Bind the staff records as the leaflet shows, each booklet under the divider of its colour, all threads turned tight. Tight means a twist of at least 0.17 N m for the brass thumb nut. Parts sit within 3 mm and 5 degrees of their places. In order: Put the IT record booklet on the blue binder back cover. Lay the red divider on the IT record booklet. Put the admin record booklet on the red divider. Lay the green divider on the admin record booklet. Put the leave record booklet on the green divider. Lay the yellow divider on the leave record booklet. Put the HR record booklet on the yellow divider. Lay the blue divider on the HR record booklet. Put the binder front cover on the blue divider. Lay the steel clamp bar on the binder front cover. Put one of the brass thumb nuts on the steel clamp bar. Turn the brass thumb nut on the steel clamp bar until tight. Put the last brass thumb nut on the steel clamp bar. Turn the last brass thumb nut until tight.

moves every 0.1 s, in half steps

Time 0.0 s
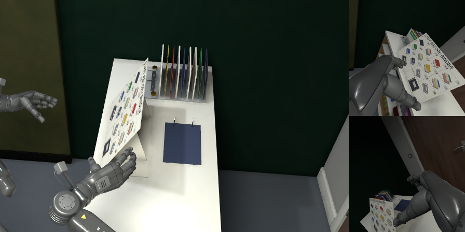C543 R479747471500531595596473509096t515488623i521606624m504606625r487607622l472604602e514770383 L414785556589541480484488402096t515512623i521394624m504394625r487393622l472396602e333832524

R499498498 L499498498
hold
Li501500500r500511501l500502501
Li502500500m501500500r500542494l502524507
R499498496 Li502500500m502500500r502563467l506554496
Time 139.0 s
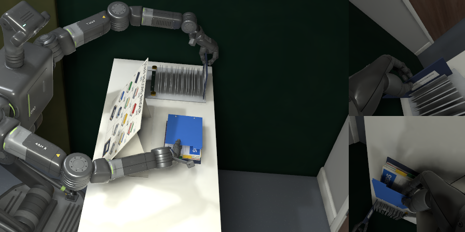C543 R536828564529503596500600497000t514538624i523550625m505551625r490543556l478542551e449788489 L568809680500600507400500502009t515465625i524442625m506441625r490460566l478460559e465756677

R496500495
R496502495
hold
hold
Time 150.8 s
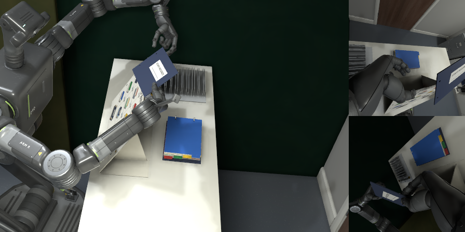C543 R512759564484487598547586519000t515538624i523550625m507551625r490543556l478542551e443767472 L514764635464546419414451511045t515483624i523424625m506424625r490460566l478461559e438755698

R595588484535520537500 L536502508494500475500
R576606488519518543500
R556618491501520544500
R538624491482524543500
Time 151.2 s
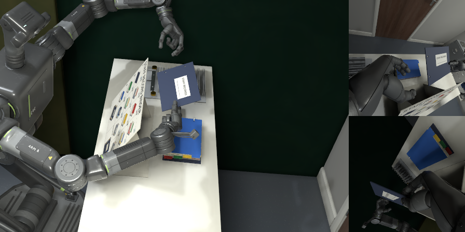C543 R530778562503471596526593527000t515538624i523550625m507552625r490543556l478542551e447780481 L520765636469547418409461512045t515483624i523424625m506424625r490460566l478461559e439756698

R525622494471524539500e508496514 L496496498502500499500
R518616497468522531500e509490516
R512604503473518525500
R506598508479514518500
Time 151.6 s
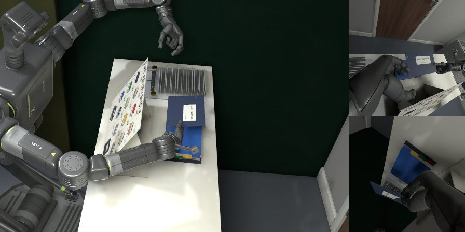C543 R535802561522492597507599507000t515537624i523550625m507552625r490543556l478542551e448780483 L519765636469548418409461512045t515483624i523424625m506424625r490460566l478461559e439756698

R502590513484508512500
R500576513489504506500t505522491
R498550511
R498526504498502501500
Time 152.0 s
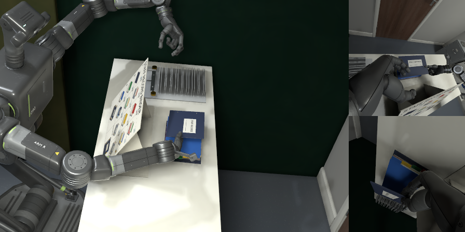C543 R536818564526501597501600499000t515537624i523550625m507552625r490543556l478542551e449784488 L520765636469548418409461512045t515483624i523424625m506424625r490460566l478461559e439756698

hold
hold
hold
hold
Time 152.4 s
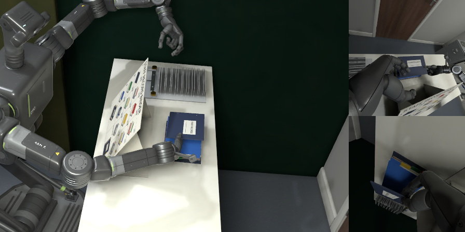C543 R536819564526501596501600498000t515537624i523550625m507551625r490543556l478542551e449785488 L519765636469548418409461512045t515483624i523424625m506424625r490460566l478461559e439756698

R497496500
hold
hold
R497496500
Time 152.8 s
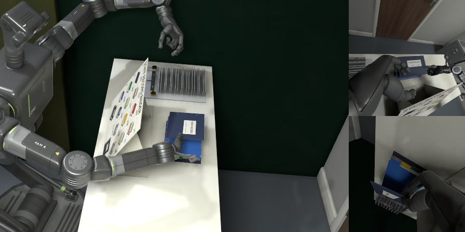C543 R536819564526501596501600498000t515537624i523550625m507551625r490543556l478542551e449784488 L519765636469548418409461512045t515483624i523424625m506424625r490460566l478461559e439756698

Le503510500
Le506520501
Ri497489496m499495498 L498498497e510526500
Le510524500
